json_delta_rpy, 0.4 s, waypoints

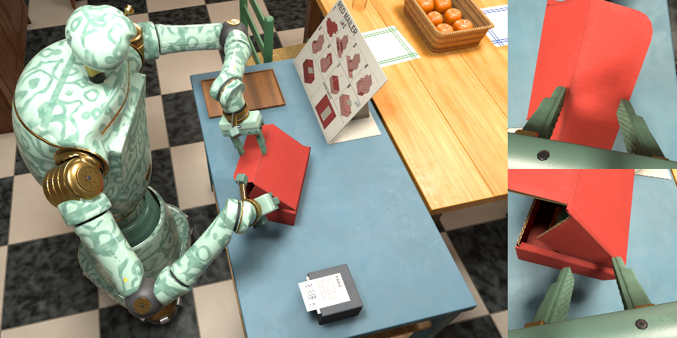R 532 -123 123, 33 61 -72, 81 21 54, 45. L 477 25 176, 32 -19 -93, -93 11 -34, 60. Base. Camera 557 -774 1213, -5 58 -82, 100 9 -1

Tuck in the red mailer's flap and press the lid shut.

{"right": {"position": {"x": 106.4, "y": -17.6, "z": -8.5}, "rotation": {"roll": -9.3, "pitch": 17.0, "yaw": -30.0}}, "left": {"position": {"x": -1.4, "y": -4.2, "z": -4.5}, "rotation": {"roll": 0.0, "pitch": 0.3, "yaw": 0.5}}, "base": {"forward": 0.0, "left": -0.1, "turn_left": 0.0}}
